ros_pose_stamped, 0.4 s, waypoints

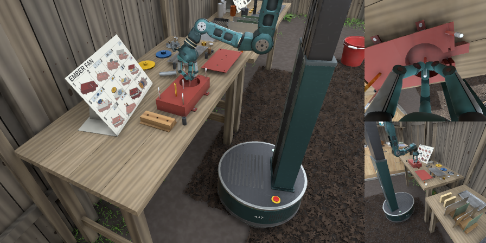R 420 33 906, 0 1 -100, -87 -50 0, 3, tips 0 -9 152, 8 4 153, -10 6 152. Base. Camera 161 1105 1543, 22 -74 -64, -97 -23 -6
pose: {position: {x: 0.4200, y: 0.0330, z: 0.9058}, orientation: {x: -0.866, y: 0.499, z: 0.002, w: 0.004}}
gripper: {position: 0.0031}
thumb: {thumb_x: 0.0000, thumb_y: -0.0094, thumb_z: 0.1522}
index: {index_x: 0.0076, index_y: 0.0044, index_z: 0.1525}
middle: {middle_x: -0.0099, middle_y: 0.0057, middle_z: 0.1520}
base: {forward: 0.0000, left: 0.0000, turn_left: 0.000}

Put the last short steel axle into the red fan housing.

pose: {position: {x: 0.4199, y: 0.0330, z: 0.9056}, orientation: {x: -0.866, y: 0.499, z: 0.002, w: 0.004}}
gripper: {position: 0.0121}
thumb: {thumb_x: 0.0000, thumb_y: -0.0147, thumb_z: 0.1524}
index: {index_x: 0.0131, index_y: 0.0072, index_z: 0.1529}
middle: {middle_x: -0.0145, middle_y: 0.0086, middle_z: 0.1524}
